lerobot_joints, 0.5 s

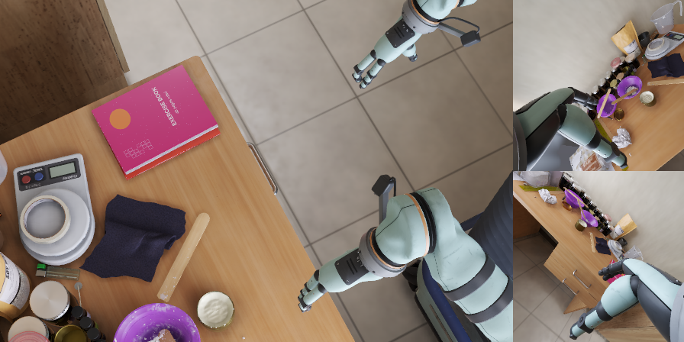R joints -54 93 26 144 47 -51 81, 280 -365 489, 0 0 -100, 100 0 0, 81, tips 13 -10 103, 18 89 104, 3 90 105. L joints 80 12 -44 77 74 -121 102, 557 -56 628, 0 0 -100, -100 0 0, 81, tips 13 10 103, 18 -89 104, 3 -89 105. Torso joints 308. Camera 745 150 1791, -13 -33 -94, -89 45 -3
{"right_j1.pos": -54.2, "right_j2.pos": 92.9, "right_j3.pos": 25.8, "right_j4.pos": 144.0, "right_j5.pos": 46.8, "right_j6.pos": -51.2, "right_j7.pos": 80.7, "right_grip.pos": 100, "right_thumb_x.pos": 12.6, "right_thumb_y.pos": -10.3, "right_thumb_z.pos": 103.3, "right_index_x.pos": 17.8, "right_index_y.pos": 89.0, "right_index_z.pos": 104.3, "right_middle_x.pos": 3.4, "right_middle_y.pos": 89.6, "right_middle_z.pos": 105.3, "left_j1.pos": 79.8, "left_j2.pos": 11.9, "left_j3.pos": -44.2, "left_j4.pos": 76.8, "left_j5.pos": 73.5, "left_j6.pos": -120.9, "left_j7.pos": 101.5, "left_grip.pos": 100, "left_thumb_x.pos": 12.7, "left_thumb_y.pos": 10.3, "left_thumb_z.pos": 103.3, "left_index_x.pos": 17.8, "left_index_y.pos": -89.0, "left_index_z.pos": 104.3, "left_middle_x.pos": 3.4, "left_middle_y.pos": -89.5, "left_middle_z.pos": 105.3, "t1.pos": 308.4}

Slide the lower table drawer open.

{"right_j1.pos": -26.8, "right_j2.pos": 82.4, "right_j3.pos": -10.0, "right_j4.pos": 133.2, "right_j5.pos": 18.6, "right_j6.pos": -44.7, "right_j7.pos": 85.5, "right_grip.pos": 65, "right_thumb_x.pos": 12.8, "right_thumb_y.pos": 11.6, "right_thumb_z.pos": 105.6, "right_index_x.pos": 17.8, "right_index_y.pos": 72.2, "right_index_z.pos": 106.6, "right_middle_x.pos": 3.4, "right_middle_y.pos": 76.1, "right_middle_z.pos": 105.3, "left_j1.pos": 79.7, "left_j2.pos": 11.8, "left_j3.pos": -44.1, "left_j4.pos": 76.8, "left_j5.pos": 73.5, "left_j6.pos": -121.0, "left_j7.pos": 101.6, "left_grip.pos": 100, "left_thumb_x.pos": 12.7, "left_thumb_y.pos": 10.3, "left_thumb_z.pos": 103.3, "left_index_x.pos": 17.8, "left_index_y.pos": -89.0, "left_index_z.pos": 104.3, "left_middle_x.pos": 3.4, "left_middle_y.pos": -89.5, "left_middle_z.pos": 105.3, "t1.pos": 308.5}
